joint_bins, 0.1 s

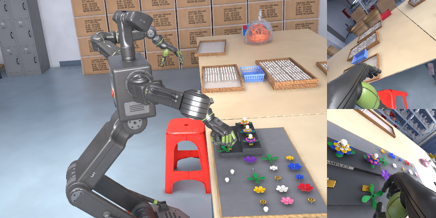R joints 96 68 -121 142 -141 92 -58, 346 -297 57, 0 0 -100, 75 -66 0, 14, tips 17 26 106, 17 66 107, 6 43 74, -10 40 66, -21 39 60. L joints 60 121 -49 124 104 -57 11, 314 456 254, 0 0 -100, -100 0 0, 96, tips 15 12 123, 21 -106 124, 4 -106 125, -13 -107 122, -28 -104 102. Torso joints 347. Base. Camera -153 -1725 815, 17 92 -35, 97 -21 -9

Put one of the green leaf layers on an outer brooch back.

127 126 128 126 127 127 129 36 128 128 128 128 128 128 128 128 128 128 128 128 128 128 128 128 128 128 128 128 128 128 255 128 128 128 128 128 128 128 128 128 128 128 128 128 128 128 128 128 128 128
